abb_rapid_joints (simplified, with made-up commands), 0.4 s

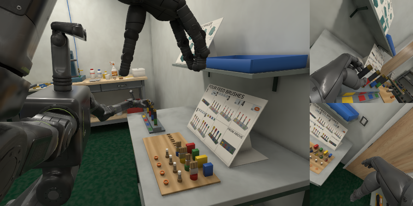R joints 168 73 -95 94 -78 115 -156, 324 -422 442, 0 0 -100, 100 -1 0, 96, tips 15 -12 123, 21 106 124, 4 106 125, -13 107 122, -28 104 102. L joints 22 53 20 51 134 -93 -5, 443 504 97, 3 -100 -1, -99 -3 -12, 26, tips 14 -26 124, 21 -67 125, 4 -67 125, -13 -67 122, -28 -69 109. Torso joints 196. Base. Camera 255 -701 462, 19 94 -28, 97 -22 -7
T_ROB_R: MoveAbsJ [167.7,72.8,-94.9,94.5,-78.0,115.0,-155.7], v10, fine, tool0;
T_ROB_R: g_MoveTo 96.0;
T_ROB_R: Set_thumb [15.0,-12.0,123.1];
T_ROB_R: Set_index [21.1,105.7,124.2];
T_ROB_R: Set_middle [4.0,106.3,125.3];
T_ROB_R: Set_ring [-12.5,106.7,121.6];
T_ROB_R: Set_little [-28.1,104.4,102.2];
T_ROB_L: MoveAbsJ [21.9,52.7,19.7,51.3,134.0,-92.6,-5.1], v10, fine, tool0;
T_ROB_L: g_MoveTo 26.0;
T_ROB_L: Set_thumb [14.4,-26.1,124.3];
T_ROB_L: Set_index [20.8,-67.1,125.0];
T_ROB_L: Set_middle [4.0,-67.2,125.2];
T_ROB_L: Set_ring [-13.0,-67.3,121.9];
T_ROB_L: Set_little [-27.9,-69.4,108.8];
Set_torso [196.0];
Set_base [0.0,0.0,0.0];

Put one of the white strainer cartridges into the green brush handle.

T_ROB_R: MoveAbsJ [167.6,72.8,-95.0,94.6,-78.0,114.9,-155.6], v10, fine, tool0;
T_ROB_L: MoveAbsJ [22.0,56.6,20.1,55.1,136.7,-90.7,0.3], v150, fine, tool0;
T_ROB_L: g_MoveTo 25.8;
T_ROB_L: Set_thumb [14.2,-26.0,124.3];
T_ROB_L: Set_index [20.7,-67.1,125.0];
T_ROB_L: Set_middle [4.1,-67.3,125.1];
T_ROB_L: Set_ring [-13.0,-67.2,121.9];
T_ROB_L: Set_little [-27.8,-69.6,108.9];
